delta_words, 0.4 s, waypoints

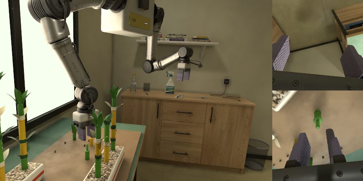R -189 327 718, 0 100 0, -62 0 -78, 32. L 322 132 1241, 0 100 0, -60 0 -80, 94. Base. Camera 441, 1 18 98, 100 -4 0

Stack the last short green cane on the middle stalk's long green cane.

R right 3 down 47 near 5 tipaway 0 L right 0 B500500500
